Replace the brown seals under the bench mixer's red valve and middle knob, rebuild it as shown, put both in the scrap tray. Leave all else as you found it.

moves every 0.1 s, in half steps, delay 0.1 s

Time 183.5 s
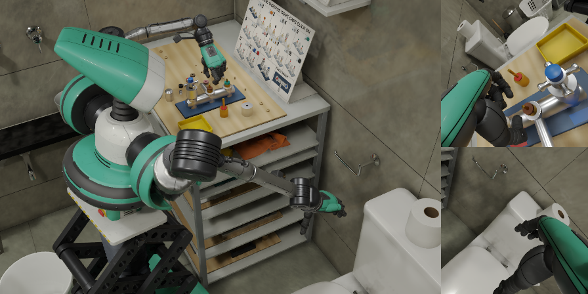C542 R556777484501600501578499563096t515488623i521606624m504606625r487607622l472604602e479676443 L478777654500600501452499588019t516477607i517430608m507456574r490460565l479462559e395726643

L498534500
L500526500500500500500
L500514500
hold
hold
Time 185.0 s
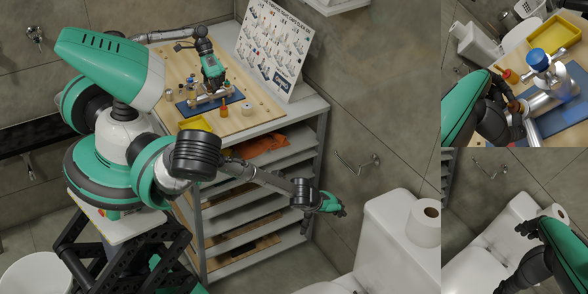C542 R556778484501600501578499563096t515488623i521606624m504606625r487607622l472604602e479676443 L478785653499600500454500589010t517472606i518439608m507456574r490460566l479461559e395730643

Lt501497499i501504499m500500497r500500497
Li501506499m500500497r500500497l501499497
Lt500497498i500506498m500500497r500500497
Lt500496498i501506497m500500497r500500497l500500498
Lm500500497r500500497l500500498
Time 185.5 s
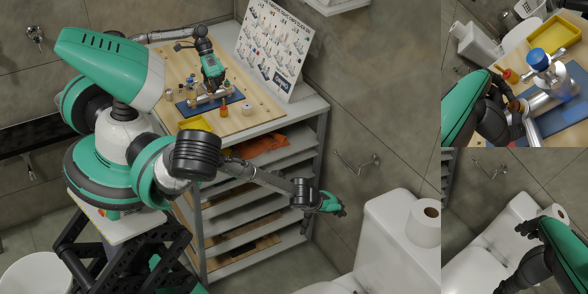C542 R556777484501600501578499563096t515488623i521606624m504606625r487607622l472604602e479676443 L478785654499600500454500589009t517471607i518438608m507456568r490460561l479460555e395730643

L500500500
L500492500m500500497r500499498l500499498
L500482500
L500464498m500499498r500499498e500484500
L496448498m500499498r499499499l500499499e498478500
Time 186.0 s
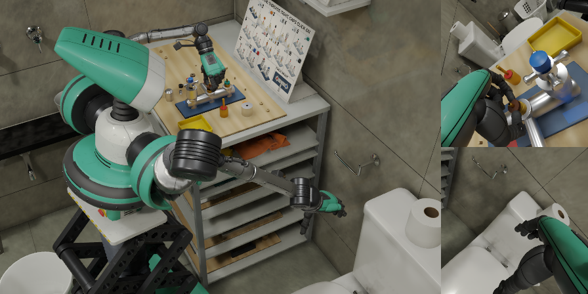C542 R557777484501600501578499563096t515488623i521606624m504606625r487607622l472604602e479676443 L478783654499600500454500589007t518470606i518439607m507456564r490459558l479459552e395729643

L488432495r499499499e486474499
L473424488r500499499e468470498
L448430477r500498499
L424448469
L408470464
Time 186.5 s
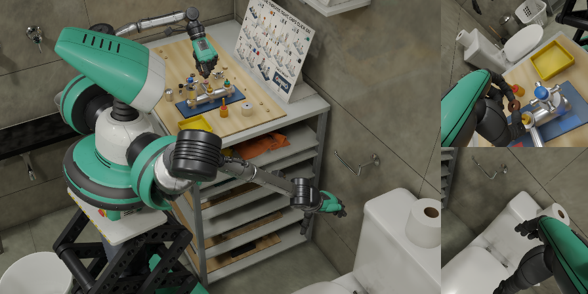C542 R557778484501600501578499563096t515488623i521606624m504606625r487607622l472604602e479676443 L470765650500600501454499589007t518469606i518439608m507455563r490457556l478458551e388723643

L399492458
L399514458
L407532462
L424560469
L440584476
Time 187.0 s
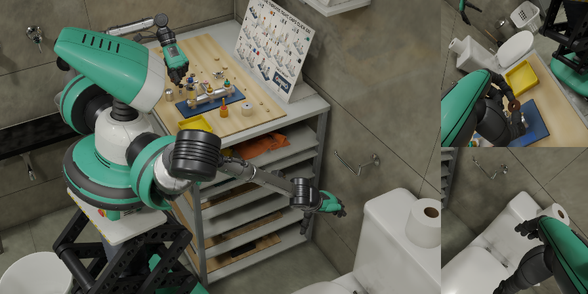C542 R556777484501600501578499563096t515488623i521606624m504606625r487607622l472604602e479676443 L444767640500600501454499589007t518469606i518439608m507455563r490457556l478458551e361728638

L461598484
L477602491
L490592495
L494574496
L498554498
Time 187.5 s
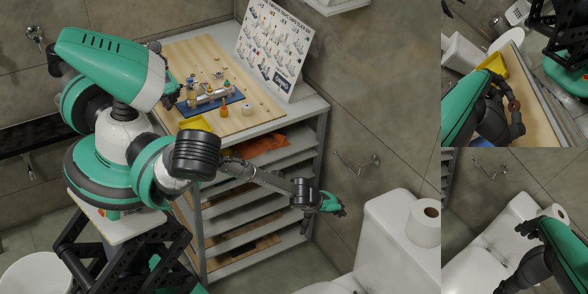C542 R556777484501600501578499563096t515488623i521606624m504606625r487607622l472604602e479676443 L436793636499600500454499589007t518469606i518439608m507455563r490457556l478458551e351733633

L500536500
L498518500
hold
L500500500
hold
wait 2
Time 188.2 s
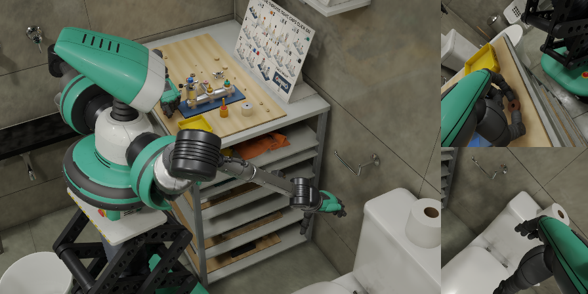C542 R556777484501600501578499563096t515488623i521606624m504606625r487607622l472604602e479676443 L436800636499600500454499589007t518469606i518439608m507455563r490457556l478458551e352734634

Lt500499499i500503499
L500498500500502500500t501500500i500501500
Lt500501500i500499500
L500496500t499502500i500499500
L500482500t499503499i500498499
L500464500t500503500i500497500
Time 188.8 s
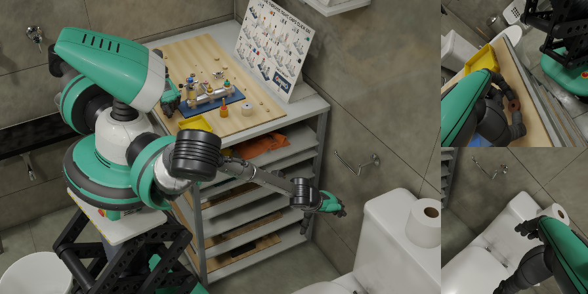C542 R556777484501600501578499563096t515488623i521606624m504606625r487607622l472604602e479676443 L436799636499600500455499589010t518471607i518437608m507455563r490457556l478458551e352734634

L502440500500498500500t499506500i499493500m500501504r500502503l500501501
L506420500500496500500t499504500i499495500m500501506r500503504l500502505
L512406501500492500500m500500506r500502506l500501504
L520400503500488500500m499500506
L532410506498478500500m499500505l501500502
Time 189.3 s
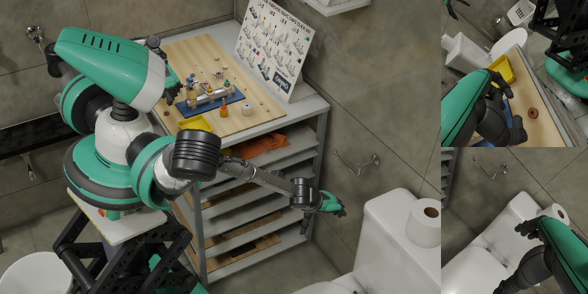C542 R556777484501600501578499563096t515488623i521606624m504606625r487607622l472604602e479676443 L437782636500600501452499588019t517477606i517431608m507456568r490460560l478460555e351732633

L547428509498470500500m500500504r500500502e523480513
Re504494498 L555448509500466500500r500500502l500500502e527478514
L557462508500464500500m500500501r500500502l500500502
L557482510500464500500r500500502
L557492510500464500500
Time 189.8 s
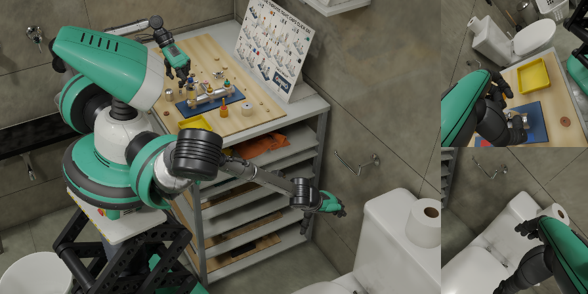C542 R556778484501600501578499563096t515488623i521606624m504606625r487607622l472604602e480675443 L450764638499600500430500571019t517477606i517430608m506456574r490460564l478460558e357728636

L557498510502462500500r500500501l500501501
L557500510502462498500e523488511
L557500508502464498500e527486510
L557500508502464500500l501500500e529486510
L559500510500462500500e533486508
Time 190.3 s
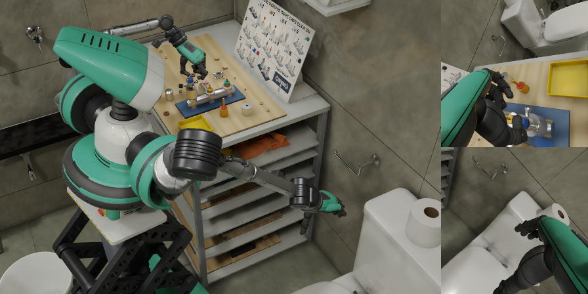C542 R556777484501600501578499563096t515488623i521606624m504606625r487607622l472604602e479676443 L465762641499600500410499543018t517477606i517430608m506456574r490460566l478461559e365725639

L559500510500462498500
L557504508502464498500
L557508510502464498500
L557522510502462500500
L557540510502462500500
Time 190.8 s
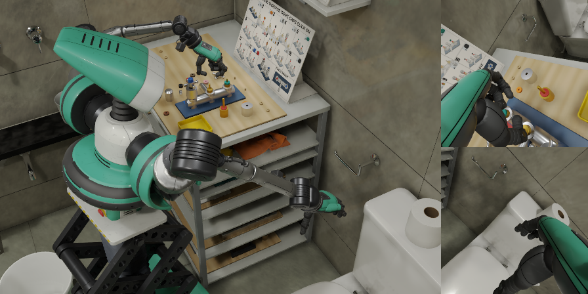C542 R556777484501600501578499563096t515488623i521606624m504606625r487607622l472604602e479676443 L481763644499600499400499509018t517477606i517430608m506456574r490460566l479461559e375721642

L557554510502464500500e548492505
L557562510502464500500
L557564508502462498500
L555566509502462498500
L555566509502464500500
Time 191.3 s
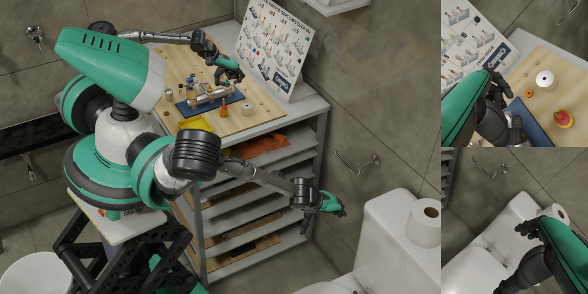C542 R556777484501600501578499563096t515488623i521606624m504606625r487607622l472604602e479676443 L497777647499600499403499474018t517477606i517430608m506456574r490460566l479461559e390720643

L553562509502466500500
L543552507502472500500e561506490
L530540506502480500500e544506491
L514522503502488500500
hold
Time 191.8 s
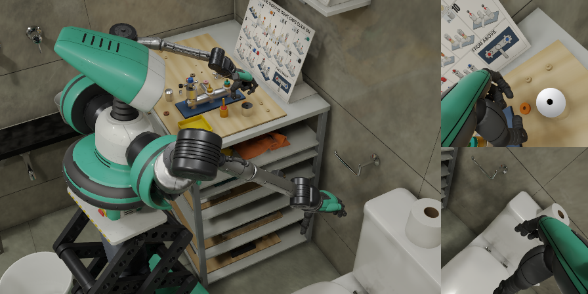C542 R557777484501600501578499563096t515488623i521606624m504606625r487607622l472604602e479675443 L510791649499600500414499448018t517477606i517430608m506456574r490460566l479461559e406722641

hold
hold
L498504502500492500500
L498512504500484500500
L498528502500488500500
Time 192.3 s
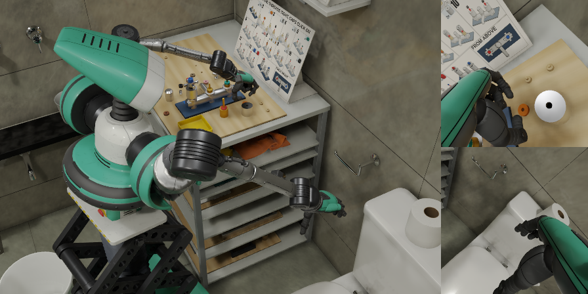C542 R556777484501600501578499563096t515488623i521606624m504606625r487607622l472604602e479676443 L510792649499600500417499444018t517477606i517430608m506456574r490460566l479461559e407723641

L498538502500494500500
L498534500
L500524500
L500510500
hold
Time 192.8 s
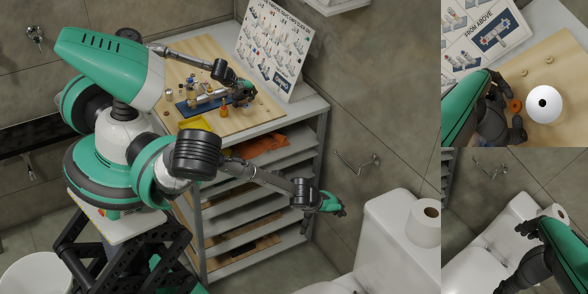C542 R556777484501600501578499563096t515488623i521606624m504606625r487607622l472604602e479676443 L510800650499600500421500439018t517477606i517431607m506456574r490460566l479461559e409727640

Li499499501
Li500498501
Lt501497500i500501501
Lt501495500i500504501
hold
Lt500497500i500504500
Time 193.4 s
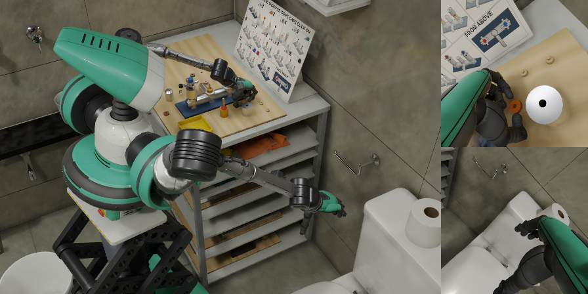C542 R556777484501600501578499563096t515488623i521606624m504606625r487607622l472604602e479676443 L510800650500600500421500439014t517473606i517432607m506456574r490460566l479461559e409727641

Lt500498500i500505500
hold
Lt500498500i500504501
Lt500498500i500504501
hold
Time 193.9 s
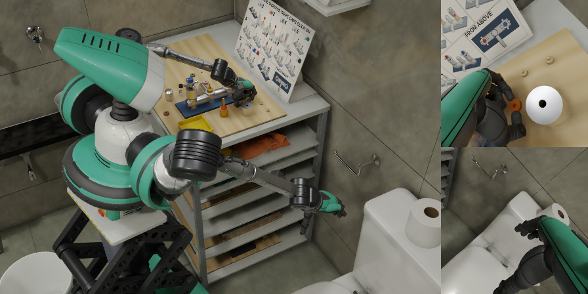C542 R556777484501600501578499563096t515488623i521606624m504606625r487607622l472604602e479676443 L510800650500600500421500439009t517470606i518436607m506456574r490460566l479461559e409727641

L498506498t500500499i500501500
Lt501498498i501503498m500500498r500500498l500500498
Lt501497498i501504498m500500497r500500497
Lt501496499i501505499m500500497r500500497l501500497
Lm500500497r500500497
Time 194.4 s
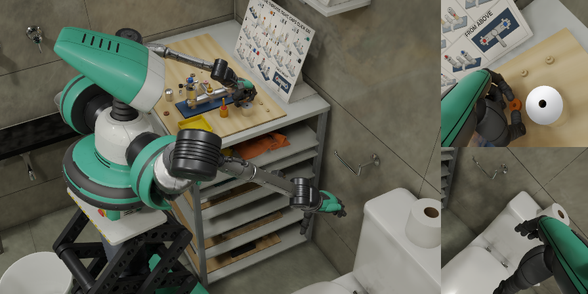C542 R556777484501600501578499563096t515488623i521606624m504606625r487607622l472604602e479676443 L510800650500600500421500439007t518469605i518437607m506456571r490460564l479461557e409727640

Lm500500497r500500497l501499498
Lm500500497r500500497l500500498
Lm500500497r500500497l500500498
hold
Lt500497499i500505498m500500497r500499497l500499498
hold
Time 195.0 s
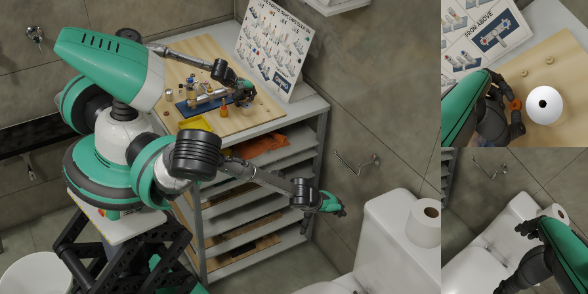C542 R556777484501600501578499563096t515488623i521606624m504606625r487607622l472604602e479676443 L510800650500600500421500439007t518469606i518437607m506456566r490460559l479461554e409727640

hold
Lm500499498r499499499l500499499
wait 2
Lr500498499l500499499
hold
L498504498
L498498498
L498486498
L498460500500504500500e490478501
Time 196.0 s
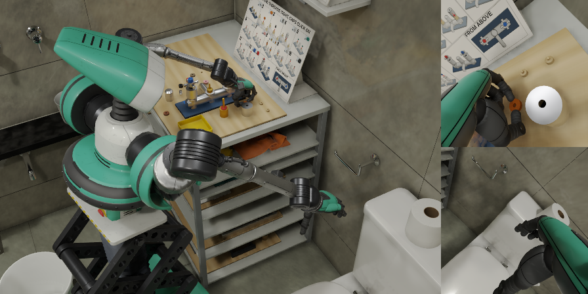C542 R556777484501600501578499563096t515488623i521606624m504606625r487607622l472604602e479676443 L510800649499600500421500439008t518469606i518437607m506455563r490457556l478458551e409727640

L494438500500508500500e482470501
L486444501500520500500e472476504
L480462503500530500500e462488506
L476474504500536500500
L478476505500536500500
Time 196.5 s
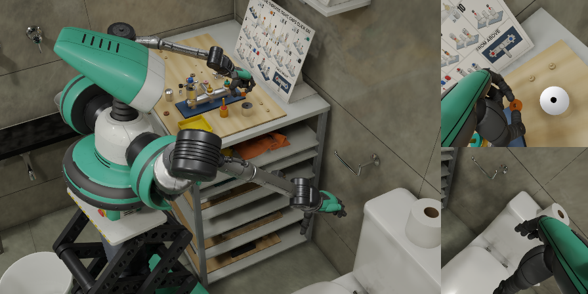C542 R556777484501600501578499563096t515488623i521606624m504606625r487607622l472604602e479676443 L507788650499600500413500451008t518469606i518438607m506455563r490457556l478458551e403721641

L478476505498536500500
L476476504498536500500
L476476502500536500500
L476478504500536500500
L476478504500536500500
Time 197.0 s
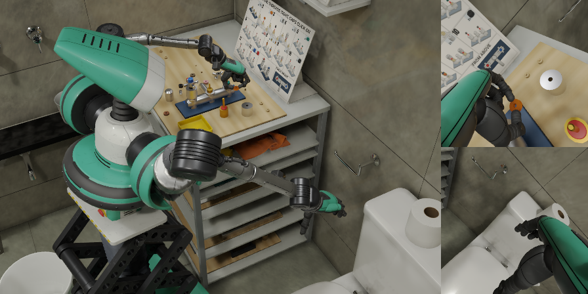C542 R556777484501600501578499563096t515488623i521606624m504606625r487607622l472604602e479676443 L501782651500600500401500483008t518469606i518438607m506455563r490457556l478458551e394723643

L476478504500536500500
L476478504498536500500
L478482503498536500500e494502500
L476486504500536500500
L476490504500536500500
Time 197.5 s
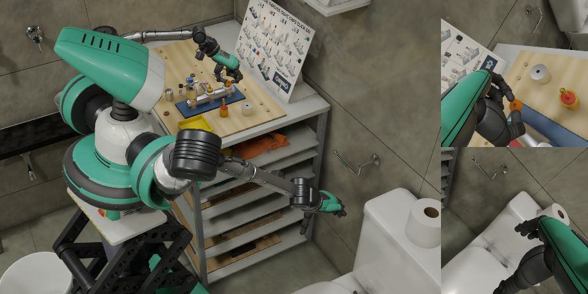C542 R556777484501600501578499563096t515488623i521606624m504606625r487607622l472604602e479676443 L495776651500600500402500517008t518469606i518438607m506455563r490457556l478458551e389725643

L476496504500538502500
L478496503500538502500
L478494503500536500500
L476494504500536500500
L476494504500536500500
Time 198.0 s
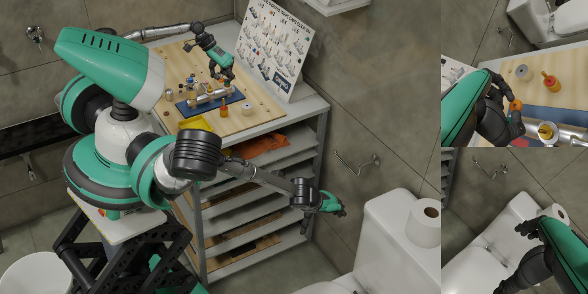C542 R556777484501600501578499563096t515488623i521606624m504606625r487607622l472604602e479676443 L489774652500600500413500550008t518469606i518438607m506455563r490457556l478458551e390727643

L478494503500536502500
L476496504500536502500e514496499
L478494501498536500500
L478494503498536500500
L476498504500534502500
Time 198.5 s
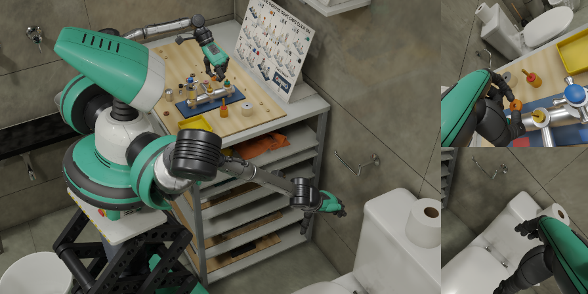C542 R556777484501600501578499563096t515488623i521606624m504606625r487607622l472604602e479676443 L482773653500600500436500576008t518469606i518438607m506455563r490457556l478458551e393728643

L480512503500526502500
L488526501500520502500
L494524500
L498512500
L498502500500500500500
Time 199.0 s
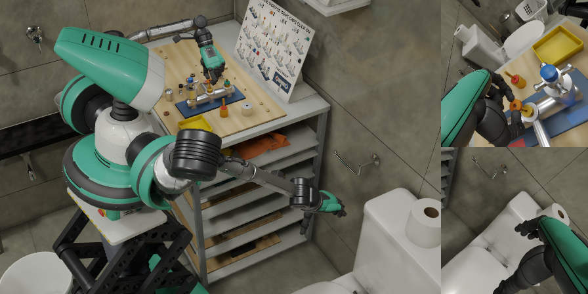C542 R556777484501600501578499563096t515488623i521606624m504606625r487607622l472604602e479676443 L478776654499600500454500589008t518469606i518438607m506455563r490457556l478458551e396730643

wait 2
L500500500
hold
L502504500
L502508502
L500512502
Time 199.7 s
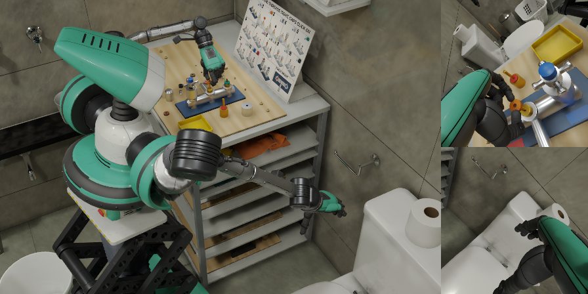C542 R556777484501600501578499563096t515488623i521606624m504606625r487607622l472604602e479676443 L478777654499600500454500589008t518469606i518438607m506455563r490457556l478458551e396730643

L500512500
L500512500
L500510500
L500510500
L500510500
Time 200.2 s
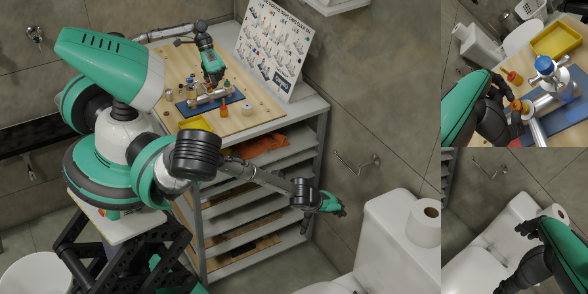C542 R556777484501600501578499563096t515488623i521606624m504606625r487607622l472604602e479676443 L478781654499600500454500589008t518469606i518438607m506455563r490457556l478458551e396731643

L500510500
L500512500
L500512498e498496500
L500510500
L500504500
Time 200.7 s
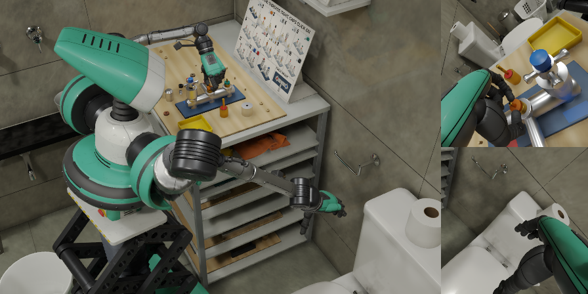C542 R556778484501600501578499563096t515488623i521606624m504606625r487607622l472604602e479676443 L478784654499600500454500589008t518469606i518438607m506455563r490457556l478458551e396732643

hold
hold
Lt500497499i501503499
Lt500499500i500501500
Lt500501500i500499500
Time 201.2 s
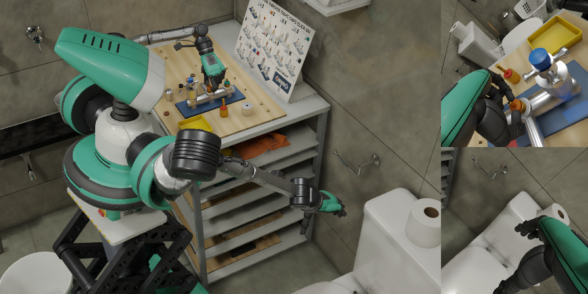C542 R556777484501600501578499563096t515488623i521606624m504606625r487607622l472604602e479676443 L478784654499600500454500589008t518469606i518438607m506455563r490457556l478458551e396732643

L500498500t500502500
L500488500t500503500i500498500
L500474500t500503500i500497500
L498468500t499505500i499494500m500501503r500502502l500501502
L498468502500498500500m500501506r500501504l500501503
